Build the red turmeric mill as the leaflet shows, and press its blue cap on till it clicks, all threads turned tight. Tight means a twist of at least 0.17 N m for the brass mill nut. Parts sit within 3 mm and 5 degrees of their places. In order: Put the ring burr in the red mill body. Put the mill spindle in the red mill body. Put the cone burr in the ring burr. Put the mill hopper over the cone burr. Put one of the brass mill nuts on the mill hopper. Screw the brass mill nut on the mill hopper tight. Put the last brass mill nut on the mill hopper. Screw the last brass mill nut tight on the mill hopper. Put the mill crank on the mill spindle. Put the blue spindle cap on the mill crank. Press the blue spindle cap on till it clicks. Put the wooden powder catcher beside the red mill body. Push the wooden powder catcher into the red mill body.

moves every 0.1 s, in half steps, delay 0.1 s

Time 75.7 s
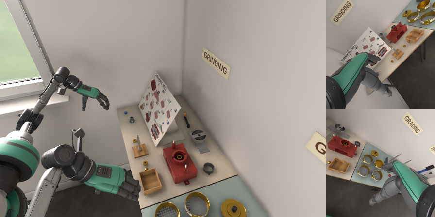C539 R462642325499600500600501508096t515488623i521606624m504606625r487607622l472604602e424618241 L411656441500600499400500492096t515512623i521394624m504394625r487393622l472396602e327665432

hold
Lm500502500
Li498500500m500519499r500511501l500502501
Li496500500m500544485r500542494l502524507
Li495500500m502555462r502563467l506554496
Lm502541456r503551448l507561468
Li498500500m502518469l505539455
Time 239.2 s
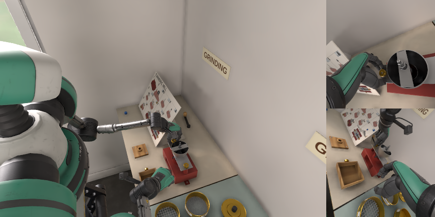C539 R495691356509598515551483584035t515522624i523572625m507572625r490541566l479539560e492630245 L511696420498600500431499428031t515477624i523430626m506430625r490460566l479461559e409660408

hold
hold
hold
hold
Lt500495500i500506500m500504500
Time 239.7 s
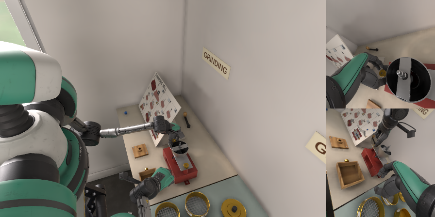C539 R495691356509598515551483584035t515522624i523572625m507572625r490541566l479539560e492630245 L511696420498600501443500418031t515477624i523430626m506430625r490460566l479461559e413662402

hold
Lt500495500i500507499m500504500
Lt500495500i500507499m500504500
Lt501500500i500506500m500504500
Li500499500m500504500
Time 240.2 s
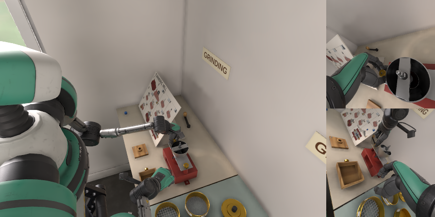C539 R495691356509598515551483584035t515522624i523572625m507572625r490541566l479539560e492630245 L511696420498600501443500418020t515473625i524438626m506436625r490460566l479461559e413662402

Lt501492498i499503499m500502499
L500500498t502477493i498510496m500507496r500500498l500500498
Lt503467487i498516494m499513494r500500497
Lt502474490i498513495m499511495l501500497
Lm499512495r500500497
Lt502473489i497513495m500514494r500500497l501499498
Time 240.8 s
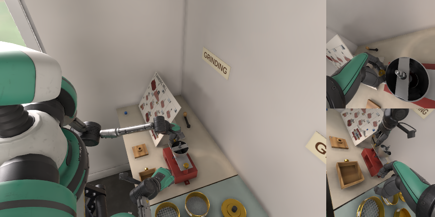C539 R495691356509598515551483584035t515522624i523572625m507572625r490541566l479539560e492630245 L512696419498600501443500418015t516468624i524440625m505436625r490460563l479461556e413662402

Lt502469487i497515494m500516493l501499498
Lt502467485i497517493m500517492r500500497l500500498
Ll500500498
L498498502500504500500r500499497l500500498
L498498502500532500500i497516494l500499498
L498498502500560500500e462486552
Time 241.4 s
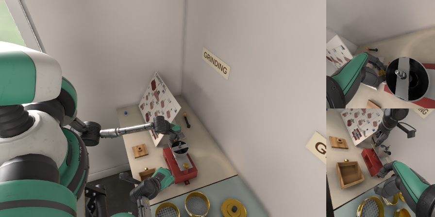C539 R495691356509598515551483584035t515522624i523572625m507572625r490541566l479539560e492630245 L512696419498600501437499422014t517468624i524441625m506437625r490459558l479460553e412661403

L498496502500550500500
L498496502500524498500t499467485r499499499l500499499
L500498500
Lt496467485m499515493
Lr500499499
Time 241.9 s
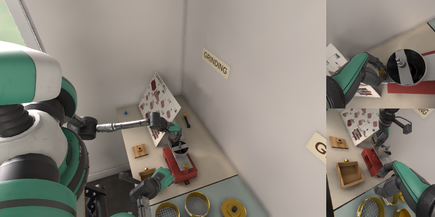C539 R495691356509598515551483584035t515522624i523572625m507572625r490541566l479539560e492630245 L511696420499600501422500438014t520468624i524440625m506438624r490458557l478458551e408660409

L498498500500518502500
L498498502500550502500t495467485r500499499
L496498503500556502500
L496498503500534500500
Lt493471486i498511495m500518491
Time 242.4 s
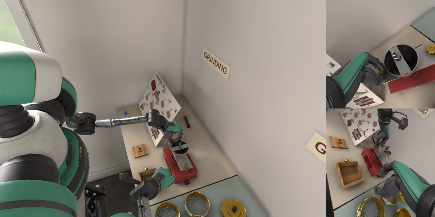C539 R495691356509598515551483584035t515522624i523572625m507572625r490541566l479539560e491630245 L512696419498600501408498461009t520464623i523444624m506436625r490457556l478458551e405657415

Li498508496m500520490
Lt492475487i499505497
L496500513500506500500
L494500515500532500500t492476488i500501500
L493502517502556502500t500476488i498507498m496518492
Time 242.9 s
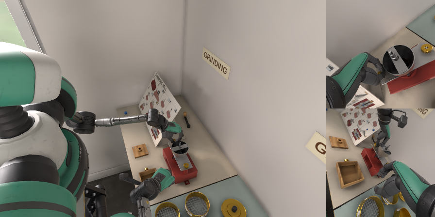C539 R496691355509598515551482584035t515522624i523572625m507572625r490541566l479539560e492630245 L512696417499600500404499471000t520458621i523449621m510437625r490457556l478458551e404656418

L493502519502546502500
L495502521502520500500t500476488i498511496m496518493
Li498513495m496519492
Lt498476487i498514494
L495504517t498475487i498515494m496520491
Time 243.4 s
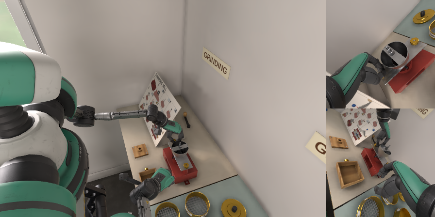C539 R495691356509598515551483584035t515522624i523572625m507572625r490541566l479539560e491630245 L512696418499600500400499492000t522456621i522447624m509438625r490457556l478458551e403653423

Lt499487494i499507497m498510496
Lt500499500i499500500m501500500
Lt499501500i498499500m503499500
Lt498502500i499499500m501498500
Lt496503500i499499499m501498499
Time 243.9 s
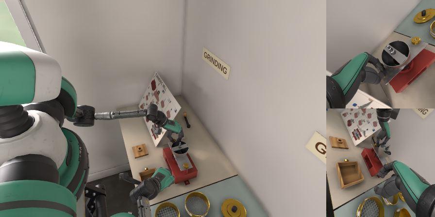C539 R495691356509598515551483584035t515522624i523572625m507572625r490541566l479539560e492630245 L511695419499600501400499492001t526456621i523444625m509436626r490457556l478458551e403653423

Lt496504500i499499499m500498499
Lt492516502i500491499m500493499r500500503l500501501
Lt488522504i500487500m498493500r500501504l501502505
Lt486524504i500486500m498496500r500502507l500501504
Lt487518502i501494501m498501500l500501503
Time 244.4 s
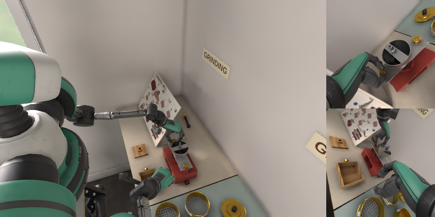C539 R495691356509598515551483584035t515522624i523572625m507572625r490541566l479539560e492630245 L511696420499600501400499491032t516476624i523430624m507428625r490459560l478460555e403652423

Lt497504501i501500501m499502500r500499503l500500502
Lt502496500r500500502
Lt504493500r500500502l501500502
Lt503495500r500501503
Lr500500502l500500502
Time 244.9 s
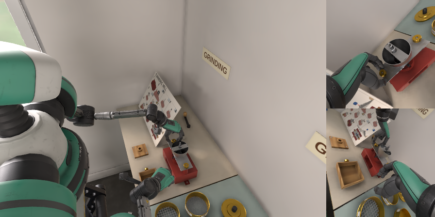C539 R495691356509598515551483584035t515522624i523572625m507572625r490541566l479539560e492630245 L511696420499600501400499491033t514478624i524430625m506430625r490459565l478460557e403652423

L500500500500496500500r500501501
L500500500500468500500l500500501
L500500502500436500500
L500500500500418500500
L502500500500414500500l501501501
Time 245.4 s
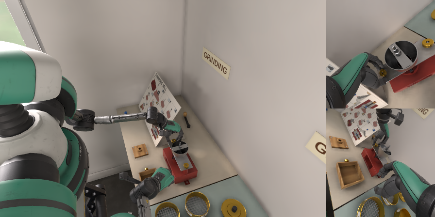C539 R495691356509598515551483584035t515522624i523572625m507572625r490541566l479539560e492630245 L511696420498600500407499464031t515476625i524430625m506430625r490460566l478460559e404655418

L502500500502414500500
L502500500502420500500
L500500498502448500500
L500500498502478500500
hold
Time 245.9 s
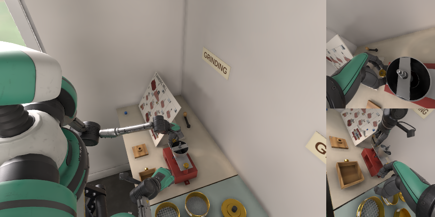C539 R495691356509598515551483584035t515522624i523572625m507572625r490541566l479539560e492630245 L511696420499600500443500418031t515476625i524430625m506430625r490460566l479461560e412662402

hold
Lt500496500i500503500m500503500
Lt500494500i500505500m500505500
Li500505500m500505500
Lt500495500i500506500m500505500
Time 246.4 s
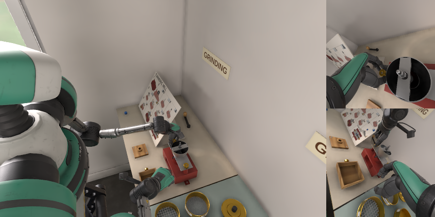C539 R495691356509598515551483584035t515522624i523572625m507572625r490541566l479539560e492630245 L511696420499600501444500417024t515472625i524434626m506434625r490460566l479461560e413662402

Lt500500499i500506500m500505500
Li500506500m500501500
Lt501491497i499504498m500504498l500500499
Lt502476493i498509497m499509496r500500498l500500498
Lt503471490i498511495m499512494r500500497l501500497
Li498512496m499511495r500500497
